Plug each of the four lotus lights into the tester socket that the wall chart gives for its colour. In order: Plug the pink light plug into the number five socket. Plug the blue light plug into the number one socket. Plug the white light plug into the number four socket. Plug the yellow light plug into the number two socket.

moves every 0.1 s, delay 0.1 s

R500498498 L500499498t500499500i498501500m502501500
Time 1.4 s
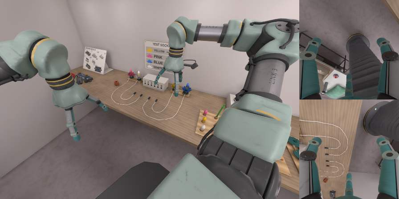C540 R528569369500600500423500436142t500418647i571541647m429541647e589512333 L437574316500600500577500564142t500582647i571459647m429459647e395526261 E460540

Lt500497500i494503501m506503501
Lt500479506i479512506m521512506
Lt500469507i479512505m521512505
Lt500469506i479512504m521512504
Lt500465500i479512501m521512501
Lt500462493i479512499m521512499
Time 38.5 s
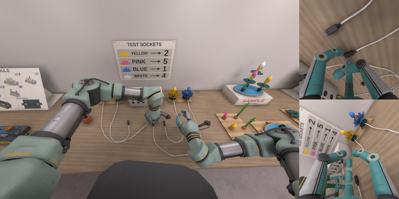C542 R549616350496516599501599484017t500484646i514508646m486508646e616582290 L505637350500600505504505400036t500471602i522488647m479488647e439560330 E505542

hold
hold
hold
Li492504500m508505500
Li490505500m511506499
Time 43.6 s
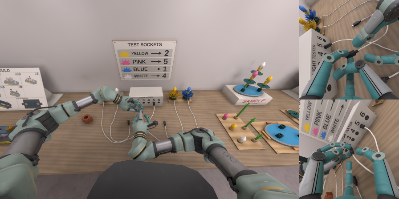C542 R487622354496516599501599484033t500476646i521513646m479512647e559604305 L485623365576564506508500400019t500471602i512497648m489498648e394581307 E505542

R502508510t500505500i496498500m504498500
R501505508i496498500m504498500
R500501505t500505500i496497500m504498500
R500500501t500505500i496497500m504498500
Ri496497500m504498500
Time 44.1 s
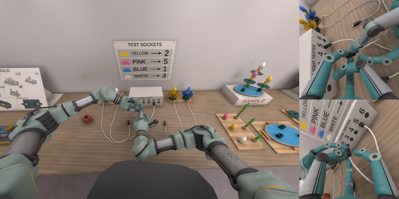C542 R487624358494516599501599484019t500483646i516509646m484509647e559602306 L485623365576564506508500400019t500471602i512497648m489498648e394581307 E505542

Rt500505500i496498500m504497500
Rt500505500i496498500m505497500
Ri496498500m505497500
Rt500499500i496498500
Rt500506497i494496496m507496496
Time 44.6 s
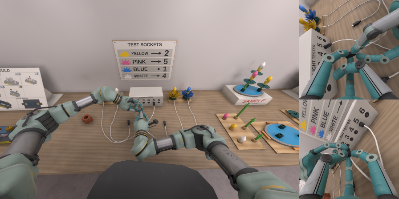C542 R487624357494516599501599484008t500488647i511506647m490506647e559602306 L485623365576564506508500400019t500471602i512497648m489498648e394581307 E505542

Rt500506497
Rt500507497i494497496m506496496
Rt500504498m507497496
Rt500505498i493497497m508496496 Li499499499m502499499
Rt500506498i492496496m509495495 Li509495499m491495499
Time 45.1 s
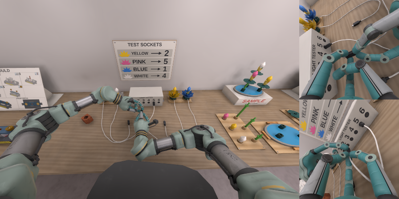C542 R487624357494516599501599484003t500492645i509505645m491505646e559602306 L485623365576564506508500400019t500471602i513496648m489498648e394581307 E505542

Rt500506497i491495495m510495494
Rt500507496i490495494m511494493 Li509495499m491495499
Rt500508496i489494494m512493493 Lt500500499i506495500m492494500
Lt500501498i502497500m497495500
Li499498500
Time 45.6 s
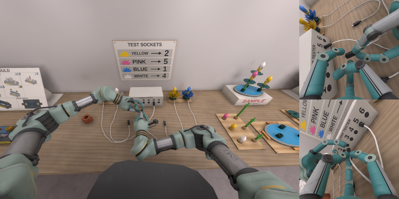C542 R488624358494516599501599484002t500492645i509505645m491505646e559602306 L485623365576564506508500400036t500472601i523489647m478490647e394581307 E505542

Li499499500m501498500
Rt500507496i490495494m511494493 Lt500500501i499499500
Rt500506497i491495495
Rm510494494 Lt500499502
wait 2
Rm510495494 L497495498
L491491498
L479483496500500502500
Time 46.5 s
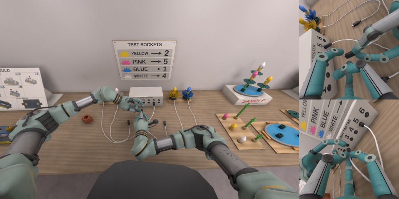C542 R487624357494516599501599484002t500492645i509505645m491505646e559602306 L484622365576564506508500400036t500471603i522488647m478488647e393580307 E505542

R500498500 L468478495500500504500
R497499502 L457478491500501509500
R493500506 L452483488500501514500
R486503511 L452491486500501519500
R480504517 L455497485500500521500
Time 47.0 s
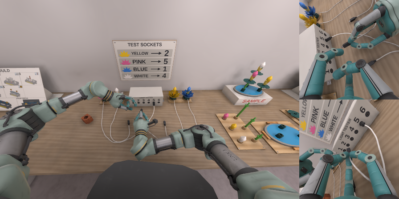C542 R485625360494516599501599484002t500492645i509505645m491505646e557601307 L466616361567574506507502400036t500471603i522488647m478488647e384570302 E505542

R476505520501501501500e470489507 L458500485500500522500
R475505521 L459502485500500522500
R475505521 L459502485500501522500
R476504520 L460502485499501522500
R480503516500500500500 L461502485499501522500
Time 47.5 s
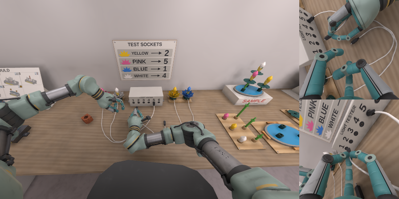C542 R475628369495515599500599485002t500492645i509505645m491505646e545597308 L447617355540591506506504400036t500471603i522488647m478488647e378561298 E505542

R485502512 L463502486500500521500
R492501506 L469502488500500518500
L478501491500500513500
R500498499 L488500495
hold
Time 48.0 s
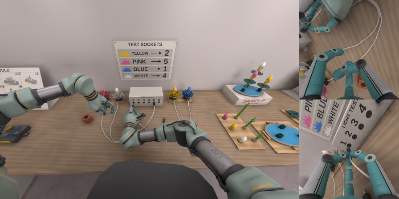C542 R471628372495515599500599485002t500492645i509505645m491505646e539596308 L435619351519598505505504400036t500471603i522488647m478488647e376556296 E505542

L500498498500500501500
R501498499501500500500
hold
hold
R501501503
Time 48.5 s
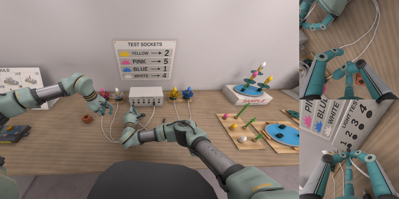C542 R471628372495514599500599486002t500492645i509505645m491505646e539596308 L434619351517598505505504400036t500471603i522488647m478488647e376556296 E505542

R501502508
R501503513500501500500
R501502514
R501501513
R501500511
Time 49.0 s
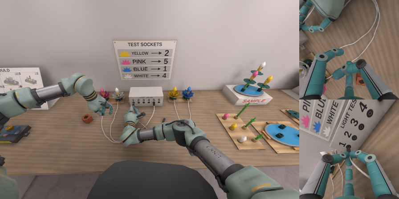C542 R471630377496514599500599486002t500492645i509505645m491505646e537595308 L434619351517598505505504400036t500471603i522488647m478488647e376556296 E505542

R501499509
R503500510
R504500511
R504500513t500506497m511494493
Rt500507497i490494494m511493493
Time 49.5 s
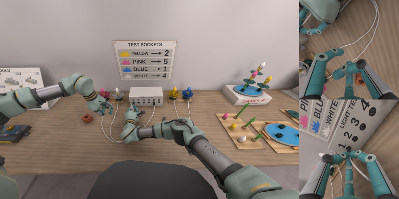C542 R470630380496514599500599486002t500493645i509505645m492505646e536594310 L434618352517598505505505400036t500471603i522488647m478488647e376556297 E505542

R504500510i489494493m512493492
Rt500507497i488493493m513492492
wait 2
R504500505
R503499502
R502499499
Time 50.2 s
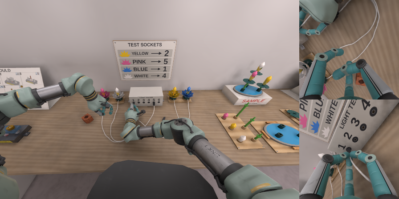C542 R470630381496514599500599486002t500493645i509505646m491506646e536594310 L434619352517598505505505400036t500471603i522488647m478488647e376556298 E505542

R502499497
R502499497
Ri489494493m512493492
Rt500507497i490494494m511493493
Rt500506497m511494494
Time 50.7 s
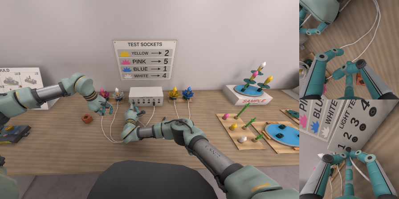C542 R470630380496514599500599486002t500493645i509505646m491505646e536594308 L434619351517598505505504400036t500471603i522488647m478488647e376556296 E505542

Ri491495495m510494494
Rt500505497i492495495
Rt500502498i495497497m506496496
Rt500496500i501501499m500500498
Rt500492501i505503501m495503500
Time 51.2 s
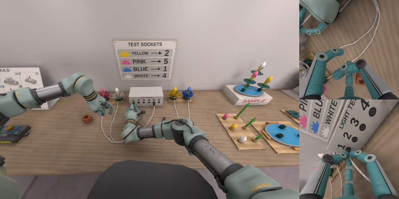C542 R471630380496514599500599486003t500492645i509505646m491505646e537594308 L434619351517598505505504400036t500471603i522488647m478488647e376556296 E505542

Rt500491502i506504501m494504501
hold
Rt500498501i502501501
Rm499501500
R500497498
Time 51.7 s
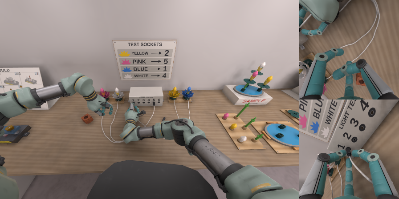C542 R471630380496514599500599486018t500483647i515508647m485508647e536594309 L434619351517598505505504400036t500471603i522488647m478488647e376556296 E505542

R501494495
R501489490e502495503 L502499499
R502481482 L506499499500499501500
R502473474 L514499499500497503500
R506467465 L528500499500494506500
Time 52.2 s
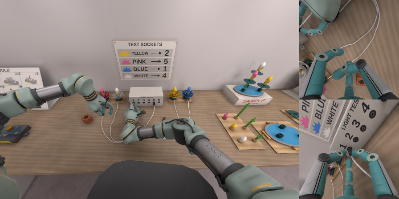C542 R471625375496514599500599486017t500483647i514508647m485509647e539593310 L435619351516599505506504400036t500471603i522488647m478488647e377556297 E505542

R514466460 L542501500500491509500
R529473461 L553504500499489511500
R544483466 L559507500499489511500
R554493472e551512494 L557511500499491509500
R558496475500501500500e554509493 L550515500500493506500
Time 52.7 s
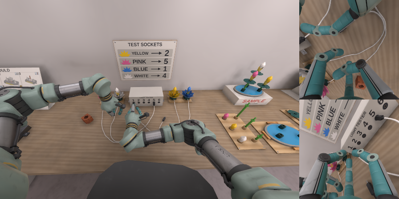C542 R480616361496515599500599485017t500483647i514508647m485509647e555599308 L453621352503600505518505402036t500471603i522488647m478488647e394556313 E505542

R559498475e555507491 L536514499500496503500
R558499475e555506488 L523512499
R554499477 L511507498
R548499480500501500500 L505502499
R537499485
